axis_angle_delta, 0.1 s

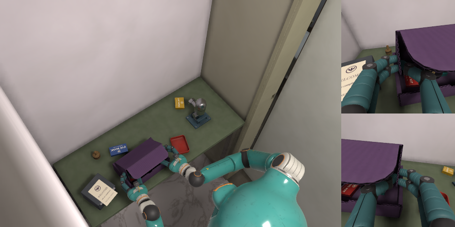R 527 -53 111, 96 -8 -25, -5 -99 12, 0, tips 0 -8 144, 12 8 146, -12 5 144. L 560 155 109, 94 -24 -25, -28 -95 -13, 0, tips 0 9 144, 12 -7 145, -12 -4 145. Base. Camera 13 509 1660, 34 -41 -85, -73 -68 3

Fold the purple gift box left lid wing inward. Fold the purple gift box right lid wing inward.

right position: -0.1 0.3 -0.6; rotation: -0.63 -0.62 0.46 3.5; thumb: 0.0 2.0 -1.2; index: 0.0 -2.4 -1.3; middle: 0.0 -1.1 -0.5
left position: -0.1 -0.2 -1.1; rotation: 0.34 -0.74 -0.57 3.1; gripper: 0.0; thumb: 0.0 -2.3 -1.4; index: 0.0 2.3 -1.1; middle: 0.0 1.5 -0.7
base: 0.0 0.0 0.0
